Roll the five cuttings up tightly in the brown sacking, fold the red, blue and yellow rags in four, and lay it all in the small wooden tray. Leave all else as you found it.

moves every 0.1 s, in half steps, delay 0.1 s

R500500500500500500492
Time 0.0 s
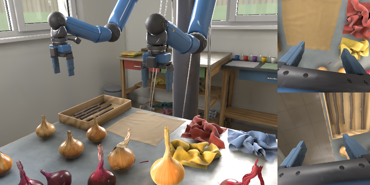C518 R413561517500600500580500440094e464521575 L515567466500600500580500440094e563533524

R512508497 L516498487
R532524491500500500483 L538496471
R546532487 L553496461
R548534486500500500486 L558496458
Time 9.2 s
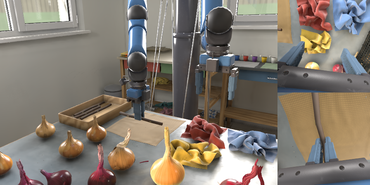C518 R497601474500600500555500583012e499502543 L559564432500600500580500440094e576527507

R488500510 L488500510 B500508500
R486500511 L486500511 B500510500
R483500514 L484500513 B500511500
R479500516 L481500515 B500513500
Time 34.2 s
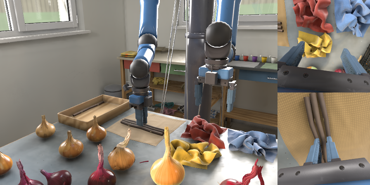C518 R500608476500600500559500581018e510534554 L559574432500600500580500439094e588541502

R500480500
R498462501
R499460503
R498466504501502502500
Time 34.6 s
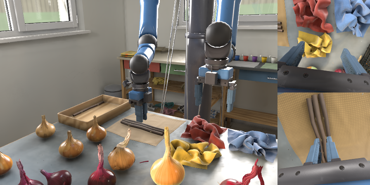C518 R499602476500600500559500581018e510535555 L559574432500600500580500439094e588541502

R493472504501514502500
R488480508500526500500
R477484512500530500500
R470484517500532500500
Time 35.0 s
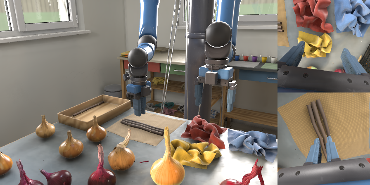C518 R497597477500600500569500572018e510536556 L559574432500600500580500439094e588541502

R464484521500532500500
R460486523500532500500
R456488524500532500500
R454490525500532500500
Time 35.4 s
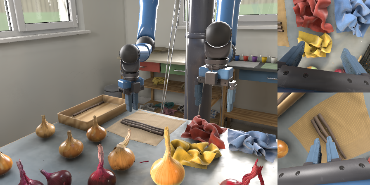C518 R489594482500600500585500553018e507538560 L559574432500600500580500439094e588541502

R452490526500532500500
R454492525500532500500
R459496524502532499500
R462496522502532499500
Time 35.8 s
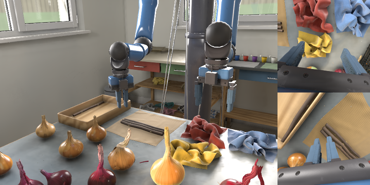C518 R478592488500600500595500530018e504539563 L559574432500600500580500439094e588541502

R467498519499532498500
R470500517498534497500
R470502517500534496500
R470502517500532496500
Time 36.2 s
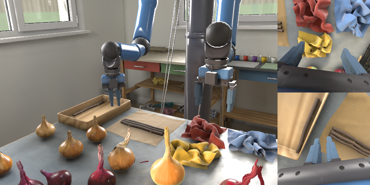C518 R471592492502600499600498504018e501540565 L559574432500600500580500439094e588541502

R472504516500532496500
R473504517500534496500
R473506517498534494500
R475508516498532494500
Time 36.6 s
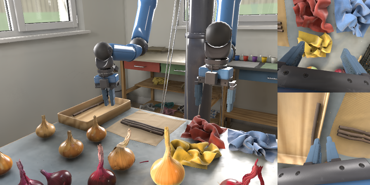C518 R465593495506600497597494478018e498540567 L559574432500600500580500439094e588541502

R475510516500534496500
R476510515500534496503
R478512514498532494500
R480514513498530497500
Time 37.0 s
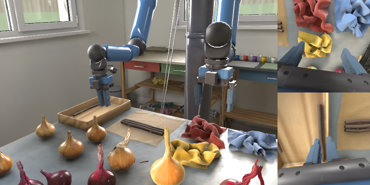C518 R459595499509599495588490454018e496540570 L559574432500600500580500439094e588541502

R487508509499520498500
hold
hold
hold
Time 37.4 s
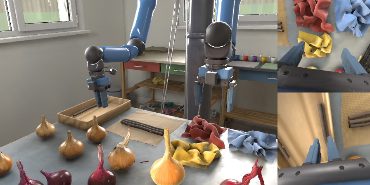C518 R457596500510599493582488444021e495541571 L559574432500600500580500439094e588541502

hold
hold
R497522492
R494542487
R495544489
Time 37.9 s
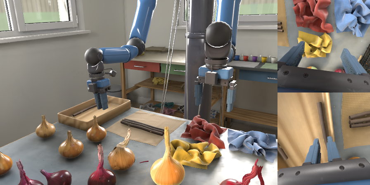C518 R456600499510599493582488444021e495540570 L559574432500600500580500439094e588541502

R497536492
R500526496
R500520500
R499514503
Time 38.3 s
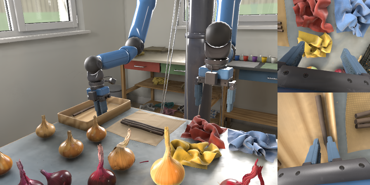C518 R456607497510599493582488444021e493539568 L559574432500600500580500439094e588541502

R499510503
hold
hold
hold
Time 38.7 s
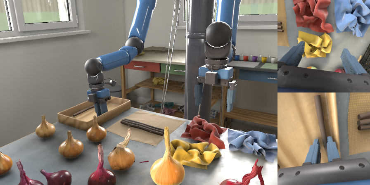C518 R456609498510599493582488444021e493539568 L559574432500600500580500439094e588541502

hold
hold
R500500500500500500497
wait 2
R500498500500500500497
hold
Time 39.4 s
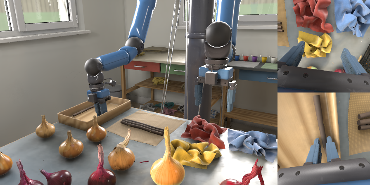C518 R456609498510599493582488444018e493539568 L559574432500600500580500439094e588541502

R500500500500500500497
hold
R500500500500500500497
hold
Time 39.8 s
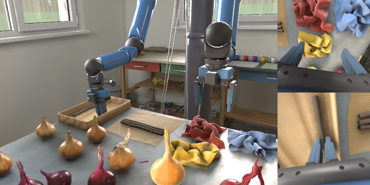C518 R456609498510599493582488444012e493539568 L559574432500600500580500439094e588541502

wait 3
R499466503
R499434503
R498432501
R500448500500498500500
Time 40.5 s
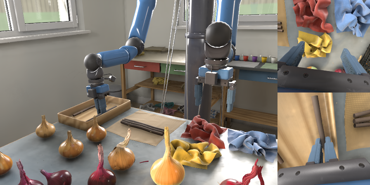C518 R456602498510599493582488444012e494539569 L559574432500600500580500439094e588541502

R503466498501486502500
R511482495502472503500
R520488490502466506500
R528490484502466506500
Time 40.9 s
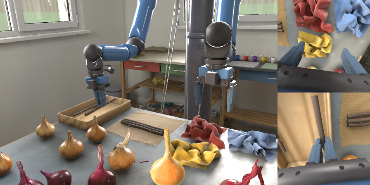C518 R457594497509599494588489454012e494539568 L559574432500600500580500439094e588541502

R537492483500466504500
R542492480500466504500
R546494480502468506500
R547494477502468506500
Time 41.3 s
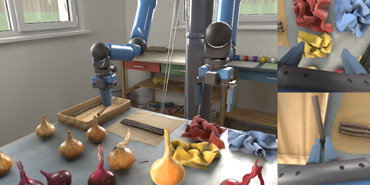C518 R464592494506600497597494478012e497539566 L559574432500600500580500439094e588541502

R547496477502466503500
R545496478502466503500
R543496482500468504500
R540498484500468504500
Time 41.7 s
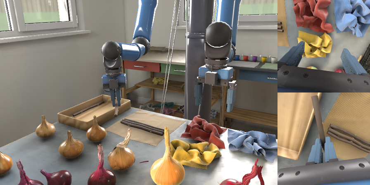C518 R475591489502600500600498504012e502539563 L559574432500600500580500439094e588541502

R538500485499468503500
R535502484500468500500
R534504486500468500500
R536504486500468500500
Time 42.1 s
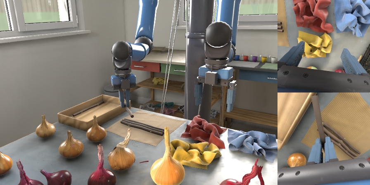C518 R483591485500600500596500529012e505538562 L559574432500600500580500439094e588541502

R536506486500468500500
R535508487500468500500
R533510488500470500500
R531512489499470498500
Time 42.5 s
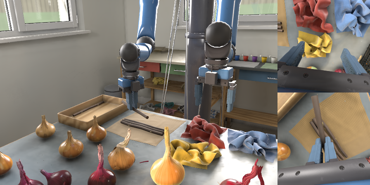C518 R491593482500600500586500552012e508538560 L559574432500600500580500439094e588541502

R527514490497468499500
R525516491498468501500
R519518493500468500500
R513518494500472500500
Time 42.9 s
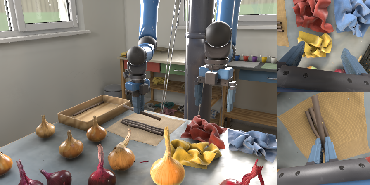C518 R497596480500600500571500571012e510537559 L559574432500600500580500439094e588541502

R508524495500482500500
R505530497
R503536498
R503540498
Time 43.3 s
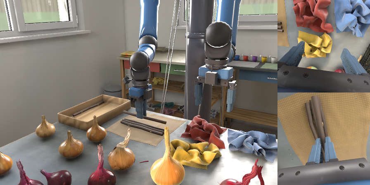C518 R500602478500600500560500580012e511537557 L559574432500600500580500439094e588541502

R502526499
hold
hold
hold
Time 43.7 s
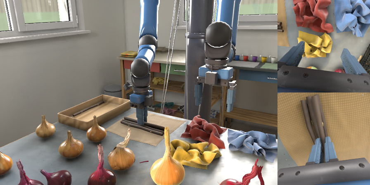C518 R500607478500600500560500580012e511536556 L559574432500600500580500439094e588541502

hold
hold
R500500500500500500506
hold
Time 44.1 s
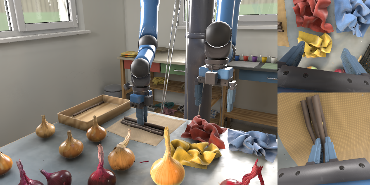C518 R500607478500600500560500580012e511536556 L559574432500600500580500439094e588541502

hold
hold
hold
hold
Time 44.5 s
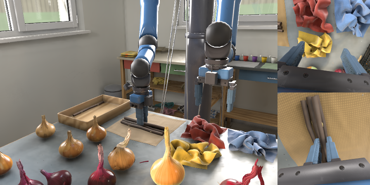C518 R500608478500600500560500580018e511536556 L559574432500600500580500439094e588541502

hold
hold
R500480500
R498462501
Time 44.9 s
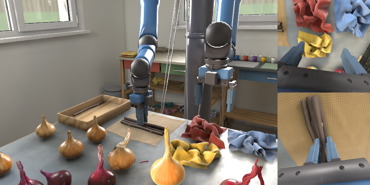C518 R500607478500600500560500580018e511536556 L559574432500600500580500439094e588541502

R498460501
R498466504500502500500
R490472507500514500500
R480478510500526500500
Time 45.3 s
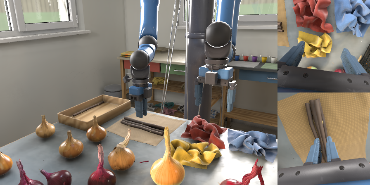C518 R499599479500600500561500579018e511537558 L559574432500600500580500439094e588541502

R469482518500530500500
R456482524500532500500
R445484529502532499500
R437484531502532499500
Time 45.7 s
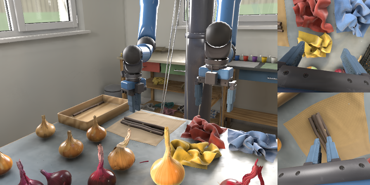C518 R491595483500600500578500562018e509538561 L559574432500600500580500439094e588541502

R433486536500532500500
R430488538500532500500
R428490537501530502500
R430492536501530502500
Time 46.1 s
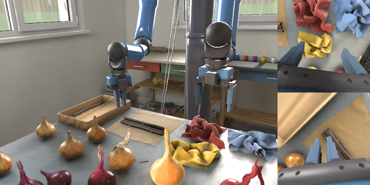C518 R476592491500600500591500541018e504540565 L559574432500600500580500439094e588541502

R435496535500532500500
R440496532500532500500
R446498527502530503500
R451500524502528506500
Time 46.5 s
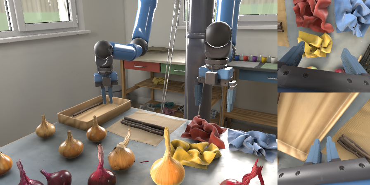C518 R461591498500600500598500518018e499540568 L559574432500600500580500439094e588541502

R454500525500528504500
R454500525500530504500
R454502525502530506500
R454504525503528505500
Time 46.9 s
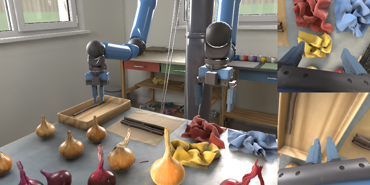C518 R451591503496600501600504495018e496540570 L559574432500600500580500439094e588541502

R456504524502528503500
R457506523500528504500
R459508524502528506500
R459508522502528506503
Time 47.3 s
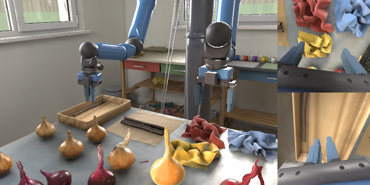C518 R441592509494600503596507474018e492540571 L559574432500600500580500439094e588541502

R459510522500530504500
R461510520500528504500
R464512521502528503500
R467514519502526503500
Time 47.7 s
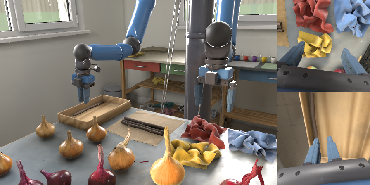C518 R432595513491599506588511453021e489539571 L559574432500600500580500439094e588541502

R479508511500516504500
R493502504
hold
R502498499500500500500
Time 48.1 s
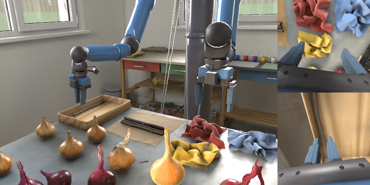C518 R428597515490599508582512444021e487538571 L559574432500600500580500439094e588541502

R501502502
R503520508
R505538516
R505540516
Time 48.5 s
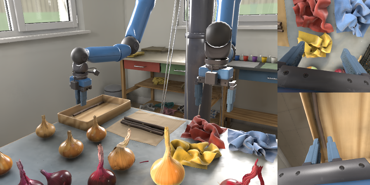C518 R429600516490599508582512444021e487538571 L559574432500600500580500439094e588541502

R503534512
R500526504
R499522503
R500514500
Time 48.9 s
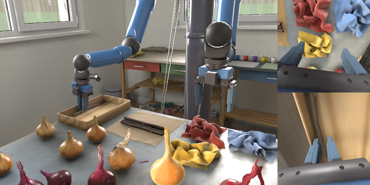C518 R429607518490599508582512445021e488539573 L559574432500600500580500439094e588541502

R502510499
R503510498
R505510497
hold
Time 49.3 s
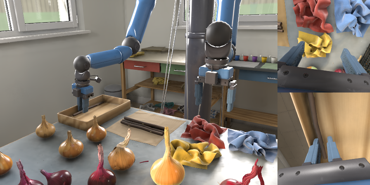C518 R429608518489599508582513444021e488539572 L559574432500600500580500439094e588541502

R503510498
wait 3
R502510499499500498497
hold
hold
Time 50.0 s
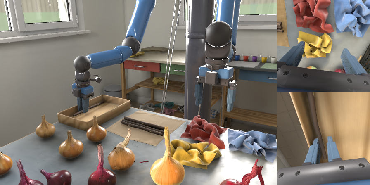C518 R429608518489599508582514444021e488539572 L559574432500600500580500439094e588541502

hold
R503510498499500498497
hold
R504512500498500497497
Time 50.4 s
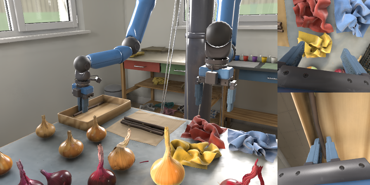C518 R429608518489599508582514444016e488539572 L559574432500600500580500439094e588541502

R503512501
R503512501499500498497
hold
R503512501499498498497
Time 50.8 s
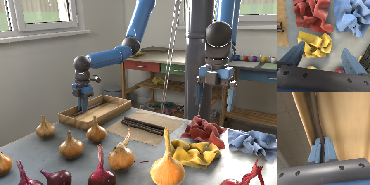C518 R429608518489599508582513444011e488539572 L559574432500600500580500439094e588541502

hold
R503512501499500498497
hold
R504514502501500497500
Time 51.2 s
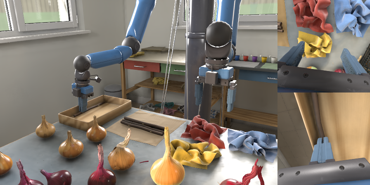C518 R429607518489599507582513444000e488539572 L559574432500600500580500439094e588541502

hold
R504514502
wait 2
R506500501
R506486501501500497511
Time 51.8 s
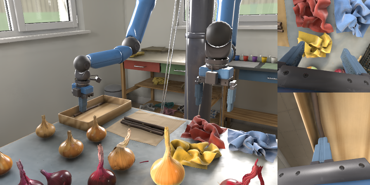C518 R429607518489599507582513444000e488539572 L559574432500600500580500439094e588541502

R501480497
R501484494500500500522
R500490493
R499494491
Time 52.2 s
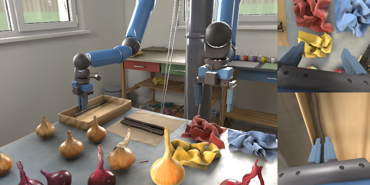C518 R430605517490599507582512444017e489539572 L558574432500600500580500439094e588541502

hold
R499500498
R500500500
hold
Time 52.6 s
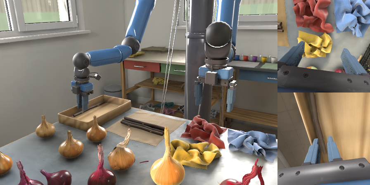C518 R430604516490599508582512444022e488539571 L559574432500600500580500439094e588541502

R499500498500500500497
R488502493503500505500
R478506488509500511500
R477508486510500512500
